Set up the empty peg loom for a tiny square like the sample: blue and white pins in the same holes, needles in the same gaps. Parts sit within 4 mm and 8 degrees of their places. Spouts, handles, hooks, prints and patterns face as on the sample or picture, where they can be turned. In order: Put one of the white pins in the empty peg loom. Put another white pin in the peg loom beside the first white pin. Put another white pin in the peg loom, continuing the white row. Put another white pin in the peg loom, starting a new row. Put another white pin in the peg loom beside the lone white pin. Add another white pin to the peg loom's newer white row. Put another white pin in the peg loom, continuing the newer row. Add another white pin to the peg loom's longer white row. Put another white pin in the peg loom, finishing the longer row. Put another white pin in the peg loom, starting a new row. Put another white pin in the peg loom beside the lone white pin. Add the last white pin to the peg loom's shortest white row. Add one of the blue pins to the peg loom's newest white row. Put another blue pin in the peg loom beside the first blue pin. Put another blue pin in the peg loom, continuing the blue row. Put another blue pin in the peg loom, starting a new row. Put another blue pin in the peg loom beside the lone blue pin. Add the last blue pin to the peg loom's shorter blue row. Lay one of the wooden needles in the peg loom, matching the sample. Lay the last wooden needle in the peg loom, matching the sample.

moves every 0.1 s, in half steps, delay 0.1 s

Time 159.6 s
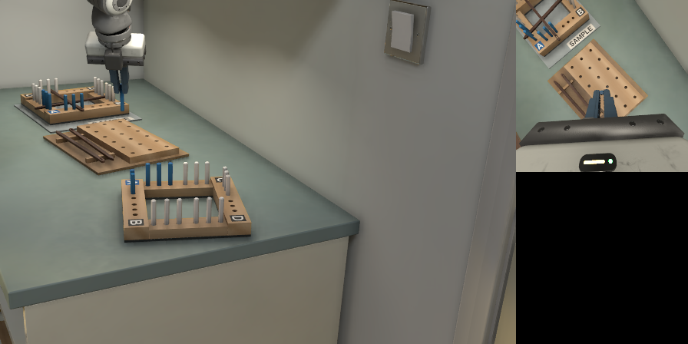C521 R437597592498590543600500504006e392506493

R525500391497484499500
R523500392500484500500
R524500394500484500500
R523498392498484501500
R523500392497484499500
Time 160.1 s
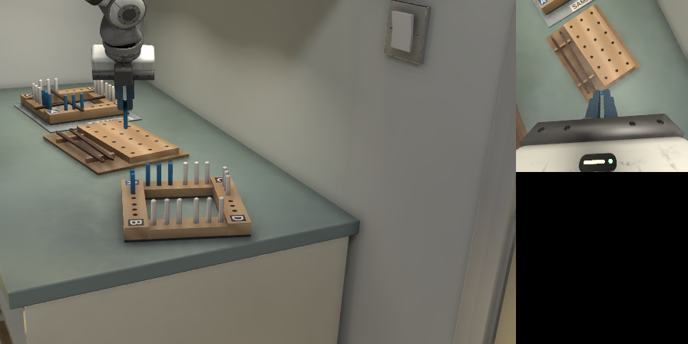C521 R444597565493590542598500517006e393500480

R525500391497484499500
R525500391498484501500
R526500393500486500500
R524502394499486498500
R519514404497486499500
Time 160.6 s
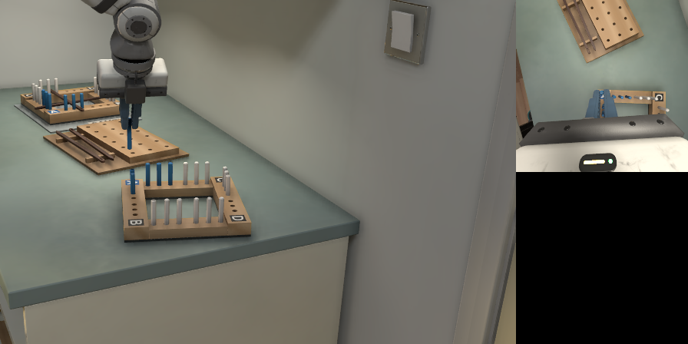C521 R451597533486590541595500533006e393495465

R516536425498488501500
R514552455
R507560481
R501548494499498498500
R500528500
